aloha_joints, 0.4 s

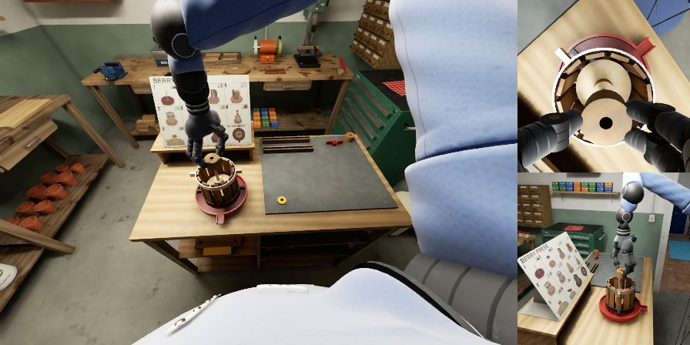R joints 119 16 -106 119 -69 21 63, 586 67 1115, -1 1 -100, -64 76 1, 41, tips 0 -32 176, 15 31 178, -15 32 178. Torso joints 732. Base. Head -10 50. Camera 133 -17 1543, 63 -11 -77, -18 -98 0
[2.078, 0.271, -1.850, 2.077, -1.201, 0.363, 1.107, 0.27, 0.000, -0.032, 0.176, 0.015, 0.031, 0.178, -0.015, 0.032, 0.178, 0.732, 0.000, 0.000, 0.000, -0.182, 0.870]

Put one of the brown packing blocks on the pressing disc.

[2.017, 0.259, -1.881, 2.082, -1.187, 0.285, 1.112, 0.17, 0.000, -0.022, 0.173, 0.015, 0.023, 0.176, -0.015, 0.023, 0.176, 0.732, 0.000, 0.000, 0.000, -0.181, 0.870]
